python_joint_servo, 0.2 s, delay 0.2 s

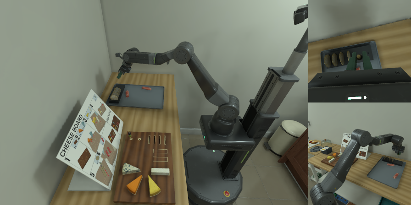R joints 20 55 41 7 52 -13, 790 -319 139, 53 -10 -84, -17 -99 0, 15. Torso joints 412. Base. Camera 516 774 782, 0 -78 -63, -100 -2 2
arm.servo_j([0.357, 0.953, 0.715, 0.122, 0.912, -0.234])
arm.gripper.move(0.015)
torso.move(0.412)
base.move(0.000, 0.000, 0.000)

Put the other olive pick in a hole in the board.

arm.servo_j([0.241, 0.788, 1.013, 0.073, 0.779, -0.149])
arm.gripper.move(0.012)
